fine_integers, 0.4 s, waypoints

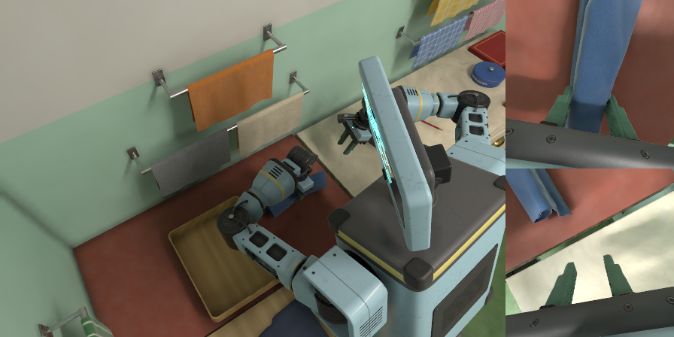R 447 -251 110, 11 33 -94, 94 -35 -1, 40. L 429 7 67, -1 0 -100, -100 7 1, 45. Base. Camera -16 511 1220, 45 -32 -83, -61 -79 -3
44679,-25057,11044,-23884,-16528,-4142,4014,42872,660,6737,21365,-23009,-126,4496,0,0,0

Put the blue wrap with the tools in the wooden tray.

44667,-25056,11047,-23876,-16561,-4146,4014,42788,819,10658,21541,-22760,-92,4063,0,0,4
